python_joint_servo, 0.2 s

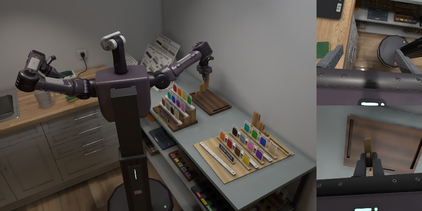R joints -14 118 -11 86 -59 18 -27, 421 -623 182, 11 -18 -98, -84 -55 0, 12. L joints 42 130 -36 118 -54 65 50, 335 380 359, 22 -60 -77, -94 -35 0, 110. Torso joints 781. Base. Camera -1261 -22 1162, 82 -11 -57, -17 -99 -5
right.servo_j([-0.243, 2.055, -0.191, 1.507, -1.028, 0.309, -0.473])
right.gripper.move(0.012)
left.servo_j([0.741, 2.277, -0.620, 2.051, -0.935, 1.139, 0.866])
left.gripper.move(0.110)
torso.move(0.781)
base.move(0.000, 0.000, 0.000)

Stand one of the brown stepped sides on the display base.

right.servo_j([-0.535, 2.102, 0.014, 1.353, -1.001, 0.366, -0.366])
right.gripper.move(0.000)
left.servo_j([0.743, 2.279, -0.621, 2.052, -0.935, 1.140, 0.865])
